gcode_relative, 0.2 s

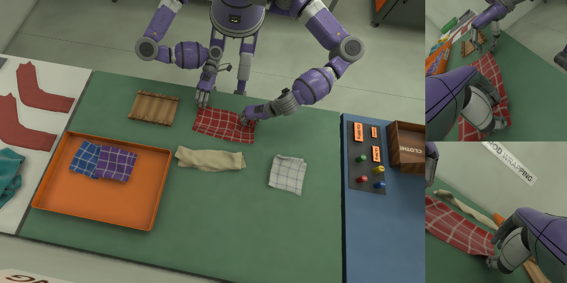R 417 -68 29, 57 -7 -82, 82 -8 57, 22, tips 15 28 124, 21 66 125, 4 65 125, -12 64 122. L 451 151 22, 0 0 -100, 1 100 0, 32, tips 15 -24 125, 21 -71 126, 4 -70 125, -12 -68 122. Base. Camera 972 54 971, -38 -5 -93, -18 98 2

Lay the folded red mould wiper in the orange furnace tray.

T1 G91 G1 X-2.2 Y0.1 Z0.8 A0.0 B0.0 C0.0 S26.4
T1 M100 (thumb) -0.4 1.8 -0.3
T1 M100 (index) 0.0 -1.2 -0.3
T1 M100 (ring) -0.7 0.9 0.1
T2 G91 G1 X0.0 Y2.2 Z0.2 A0.0 B0.0 C0.0 S34.2
T2 M100 (ring) -0.4 -1.7 -0.1
